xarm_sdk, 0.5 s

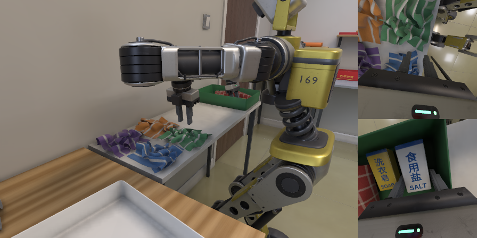R 365 -459 26, -30 -1 -95, -4 100 0, 62. L 292 184 122, 0 -17 -98, -100 1 0, 31. Base. Camera -150 805 413, 57 -75 -35, -79 -61 1
right.set_servo_cartesian([364.7, -459.4, 25.8, -179.9, -17.6, -178.0])
right.set_gripper_position(477)
left.set_servo_cartesian([291.9, 184.0, 122.1, 179.9, -10.0, -90.5])
left.set_gripper_position(242)
base.move(0.0, 0.0, 0.0)

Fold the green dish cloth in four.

right.set_servo_cartesian([368.0, -459.7, 47.2, -179.9, -17.6, -178.0])
